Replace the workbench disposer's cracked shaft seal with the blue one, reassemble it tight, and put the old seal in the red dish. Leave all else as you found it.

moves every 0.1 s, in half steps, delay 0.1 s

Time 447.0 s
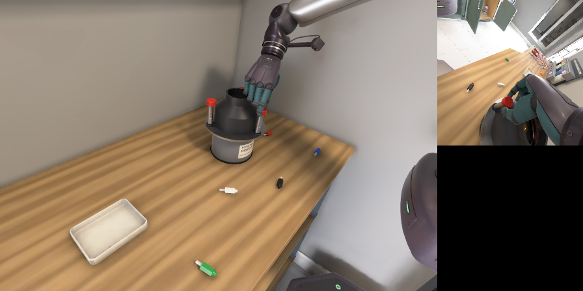C536 R535573397500600500458500409013t515527624i515566625m506543575r490540566l478539559e605478379

R502498499500538500500t502520494i504478493m500500497l501500497
R502498499500570500500i503478492m500500497r500500497
R502498499501598502500t503520494m500500497r500500497l501500498
R504498499501614502500m500500497l501501498
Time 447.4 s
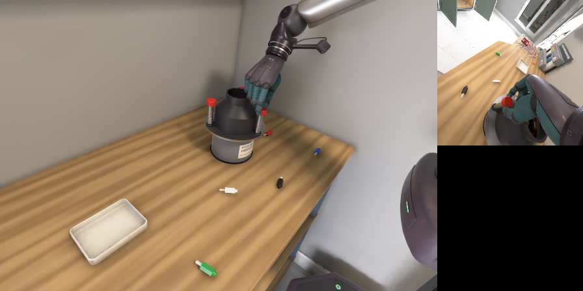C536 R535573397500600500433500425011t514528624i516564626m506543570r490540562l479539556e608475376

R502498499502620499500m500500497r500500497l500501498
R502498499500620500500
R504498499500614500500m500500497r500501497l500500498
R504498499501600502500
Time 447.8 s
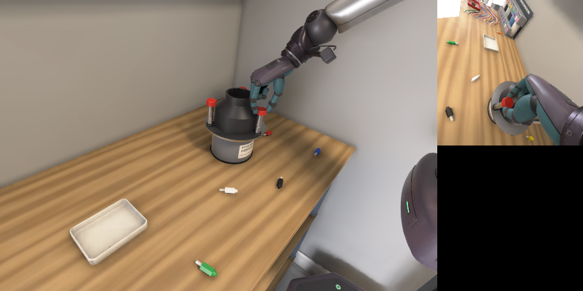C536 R535573397500600500401500489011t514528624i515564625m506544567r490540559l479540554e614466362

R504498499502588499500t505520494m500500497r500501498l500501498
R504498499502576499500
R504498499502562499500
R504498499502552499500m500501499r500501499l500501499
